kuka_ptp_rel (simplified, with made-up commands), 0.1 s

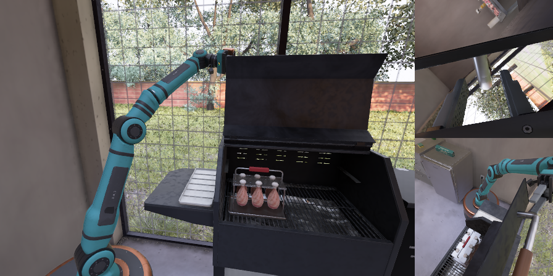R joints -29 16 40 -68 74 -9, 808 191 1498, 81 -56 -15, 17 47 -87, 42. Base. Camera 374 -778 1380, 25 93 -26, 97 -26 1

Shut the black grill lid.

PTP_REL {A1 0.73, A2 0.57, A3 -0.80, A4 0.54, A5 -0.47, A6 -0.47}
